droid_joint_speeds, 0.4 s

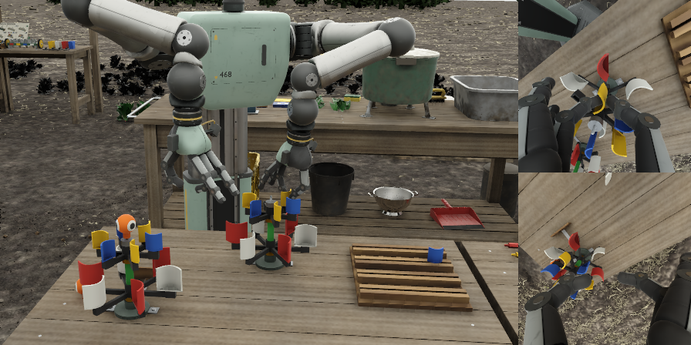R joints 120 41 -126 97 -73 20 107, 554 -290 1134, -1 0 -100, 82 57 -1, 34, tips 0 -27 129, 23 102 129, 0 25 131, -23 101 131. L joints 98 18 -109 112 -67 9 31, 399 25 1028, -14 -6 -99, 88 45 -16, 3, tips 0 11 144, 23 -78 145, 0 -9 146, -23 -78 145. Torso joints 873. Base. Camera 1661 -599 1550, -87 37 -31, 39 92 1

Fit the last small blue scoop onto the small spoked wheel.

[0.00, 0.00, 0.00, 0.00, 0.00, 0.00, 0.00, 0.73, 0.000, 0.000, 0.000, 0.000, 0.000, 0.000, 0.000, 0.000, 0.000, 0.000, 0.000, 0.000, 0.00, -0.01, 0.01, 0.00, 0.00, 0.01, 0.01, 0.87, 0.000, 0.011, 0.002, 0.000, -0.052, -0.032, 0.000, -0.015, 0.002, 0.000, -0.047, -0.030, 0.000, 0.000, 0.000, 0.000]
